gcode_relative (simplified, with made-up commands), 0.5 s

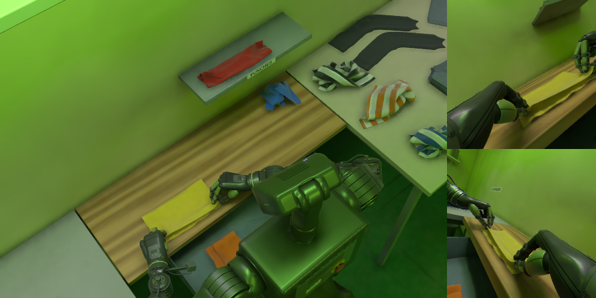R 417 -6 827, 22 61 -76, 64 50 58, 0, tips 14 37 126, 24 49 125, 7 51 127, -10 43 56, -22 42 51. L 421 209 824, 48 -38 -79, -79 19 -58, 0, tips 15 -44 125, 24 -51 126, 6 -51 126, -10 -43 56, -22 -42 51. Base. Camera -325 439 2433, 46 -31 -83, -62 -79 -5

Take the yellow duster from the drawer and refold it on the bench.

T1 G91 G1 X3.9 Y-0.1 Z-1.0
T2 G91 G1 X-5.8 Y0.8 Z-0.8
